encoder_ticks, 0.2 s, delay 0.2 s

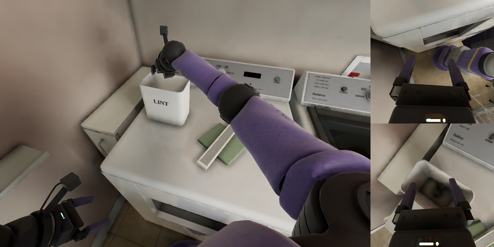R joints 73 25 -51 51 -144 55 27, 606 -214 1185, 78 -7 -62, -9 -100 0, 68. L joints 60 71 -92 124 -107 33 -17, 284 117 1034, 22 -57 -79, -93 -37 0, 68. Torso joints 536. Camera 95 -37 1459, 60 -32 -73, -47 -88 0
2884,2333,1465,2633,407,2670,2359,68,2726,2854,1000,3462,829,2428,1855,68,536

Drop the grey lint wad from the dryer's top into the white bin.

2877,2364,1468,2709,405,2715,2385,68,2726,2854,1000,3462,829,2428,1856,68,536
